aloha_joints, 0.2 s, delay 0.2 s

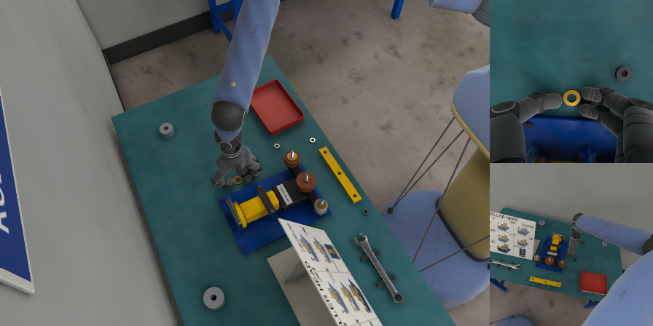R joints 102 37 -127 95 -60 7 -36, 802 -281 6, 0 0 -100, -100 -6 0, 29, tips 0 -27 158, 15 25 160, -15 25 160. Torso joints 750. Base. Camera 909 352 1182, -11 -50 -86, -93 35 -8
[1.786, 0.640, -2.210, 1.660, -1.049, 0.121, -0.637, 0.19, 0.000, -0.027, 0.158, 0.015, 0.025, 0.160, -0.015, 0.025, 0.160, 0.750, 0.000, 0.000, 0.000]

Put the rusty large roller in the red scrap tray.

[1.796, 0.642, -2.206, 1.665, -1.059, 0.128, -0.635, 0.34, 0.000, -0.039, 0.163, 0.015, 0.041, 0.170, -0.015, 0.041, 0.170, 0.750, 0.000, 0.000, 0.000]
